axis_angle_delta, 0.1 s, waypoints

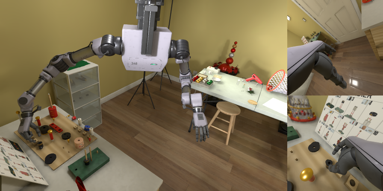R 292 -652 83, 7 42 -91, 97 -25 -4, 22, tips 15 20 124, 23 72 125, 5 44 74, -11 40 66, -27 38 60. L 306 344 152, 10 12 -99, -99 6 -9, 96, tips 15 12 123, 26 -105 124, 5 -106 125, -16 -106 122, -40 -102 103. Base. Camera 1096 -93 898, -85 9 -51, 6 100 7

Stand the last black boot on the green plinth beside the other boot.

right position: 0.1 0.0 -0.3; rotation: -0.98 -0.17 -0.06 0.7; gripper: 2.3; thumb: 0.0 0.0 0.0; index: 0.0 0.0 0.0; middle: 0.0 0.0 0.0; ring: 0.0 0.0 0.0; little: 0.0 0.0 0.1
left position: 0.1 0.0 0.0
base: 0.0 0.0 0.0
